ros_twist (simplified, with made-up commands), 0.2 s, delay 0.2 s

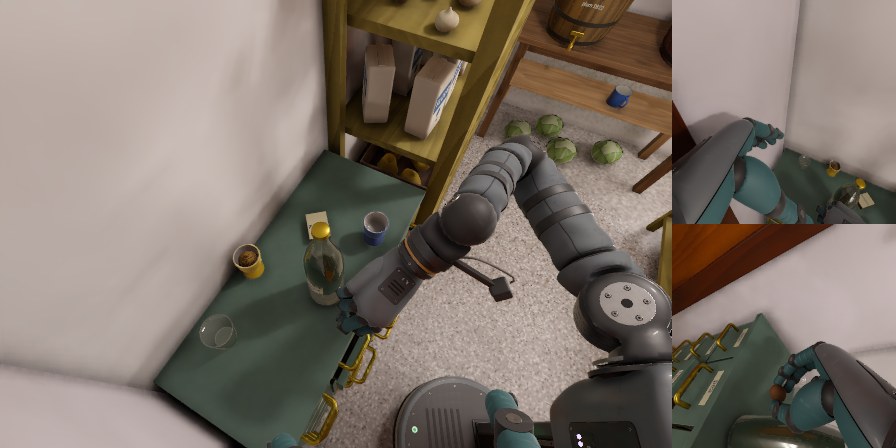R 400 -214 1121, 42 -19 -89, 55 83 8, 15, tips 15 32 124, 23 63 125, 6 62 124, -10 41 63, -21 39 57. L 393 -51 1443, 16 -63 -76, -97 -23 -1, 96, tips 15 12 123, 21 -106 124, 4 -106 125, -13 -107 122, -28 -104 102. Camera 422 -57 1654, 2 -50 -87, -100 -1 -1

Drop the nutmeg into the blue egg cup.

right_twist: {linear: {x: -0.071, y: -0.216, z: 0.006}, angular: {x: 0.05, y: 0.10, z: -0.33}}
right_gripper: {position: 0.013}
right_thumb: {thumb_x: 0.000, thumb_y: 0.000, thumb_z: 0.000}
right_index: {index_x: 0.000, index_y: 0.000, index_z: 0.000}
right_middle: {middle_x: 0.000, middle_y: 0.000, middle_z: 0.000}
right_ring: {ring_x: 0.000, ring_y: 0.000, ring_z: 0.000}
right_little: {little_x: 0.000, little_y: 0.000, little_z: 0.000}
left_twist: {linear: {x: -0.004, y: 0.002, z: 0.001}, angular: {x: 0.00, y: 0.00, z: 0.00}}
left_gripper: {position: 0.096}
left_thumb: {thumb_x: 0.000, thumb_y: 0.000, thumb_z: 0.000}
left_index: {index_x: 0.000, index_y: 0.000, index_z: 0.000}
left_middle: {middle_x: 0.000, middle_y: 0.000, middle_z: 0.000}
left_ring: {ring_x: 0.000, ring_y: 0.000, ring_z: 0.000}
left_little: {little_x: 0.000, little_y: 0.000, little_z: 0.000}
